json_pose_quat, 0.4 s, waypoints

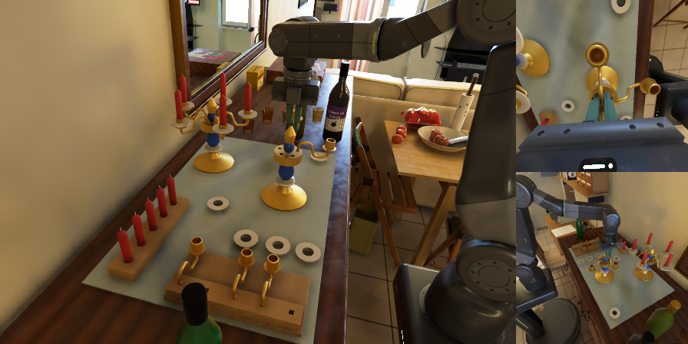R 496 -251 209, -1 0 -100, -100 1 1, 7. Base. Camera 408 521 563, 18 -82 -54, -97 -25 4
{"arm": {"position": [0.496, -0.251, 0.209], "rotation": [0.002, 0.705, -0.709, -0.003], "gripper": 0.007}, "base": [0.000, 0.000, 0.000]}

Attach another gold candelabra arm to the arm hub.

{"arm": {"position": [0.495, -0.251, 0.199], "rotation": [-0.002, 0.702, -0.712, -0.001], "gripper": 0.000}}
